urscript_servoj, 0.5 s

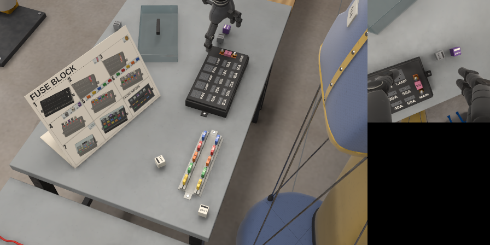R joints 75 76 -107 124 -75 -22 -95, 436 -511 109, -9 -14 -99, -59 -79 16, 140, tips 0 -83 177, 15 80 179, -15 80 179. Torso joints 941. Base. Camera 462 738 1251, 6 -58 -81, -99 -10 0
servoj([1.3120, 1.3200, -1.8701, 2.1685, -1.3119, -0.3873, -1.6542])
rq_move(20)
set_thumb([0.000, -0.083, 0.177])
set_index([0.015, 0.080, 0.179])
set_middle([-0.015, 0.080, 0.179])
set_torso([0.941])
set_base([0.000, 0.000, 0.0000])

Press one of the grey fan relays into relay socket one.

servoj([1.2417, 1.4191, -1.8267, 2.1160, -1.1519, -0.3604, -1.2284])
rq_move(75)
set_thumb([0.000, -0.069, 0.177])
set_index([0.015, 0.059, 0.178])
set_middle([-0.015, 0.058, 0.178])
set_base([0.000, 0.000, -0.0002])
